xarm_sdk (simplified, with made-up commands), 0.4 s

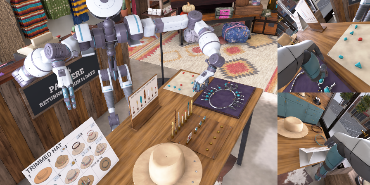R 720 -325 388, 0 0 -100, 100 0 0, 119, tips 21 -14 152, 30 130 154, 6 130 155. L 488 552 42, 1 2 -100, -22 98 1, 9, tips 24 -37 133, 26 -79 136, 9 -54 92. Base. Camera 1797 -196 1067, -81 17 -56, 27 96 -10
right.set_servo_cartesian([719.9, -324.8, 388.2, -179.9, 0.1, 90.1])
right.set_gripper_position(850)
right.move_thumb(21.3, -13.6, 151.9)
right.move_index(29.9, 129.6, 153.6)
right.move_middle(5.7, 130.3, 154.5)
left.set_servo_cartesian([488.4, 552.3, 41.9, 179.1, 0.5, -167.3])
left.set_gripper_position(62)
left.move_thumb(24.3, -37.4, 133.3)
left.move_index(26.5, -78.7, 135.8)
left.move_middle(9.0, -54.4, 92.1)
base.move(0.0, 0.0, 0.0)

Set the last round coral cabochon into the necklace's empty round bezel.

right.set_servo_cartesian([719.6, -324.8, 388.5, -180.0, 0.1, 90.1])
right.move_thumb(21.2, -13.5, 151.9)
left.set_servo_cartesian([386.0, 504.3, 41.4, 179.7, 0.2, -186.4])
left.set_gripper_position(64)
left.move_thumb(24.3, -37.1, 133.3)
left.move_index(26.5, -78.8, 135.8)
left.move_middle(9.0, -54.4, 92.3)
base.move(0.0, -0.1, 0.0)
